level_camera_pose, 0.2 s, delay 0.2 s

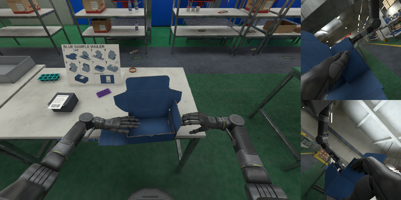R 186 555 333, -79 61 5, -61 -79 3, 87, tips 15 -4 124, 21 99 124, 4 98 126, -12 98 121, -27 96 106. L -133 640 349, 61 79 -7, -79 61 -6, 27, tips 51 -105 74, 27 -144 97, 4 -150 106, -17 -144 97, -40 -123 85. Base. Head 0 46. Camera 1446, 0 72 69, 100 0 0
R546639333421561505439421503087t500500500i500500500m500500500r500500500l500500500 L467660337561579493421561494027t500500500i500500500m500500500r500500500l500500500 B500500500 E500500

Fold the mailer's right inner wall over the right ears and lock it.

R543639334421561502439421502087t500501500i500499501l500502499 L467664336559580492419559494031t499504507m500497496l499503503
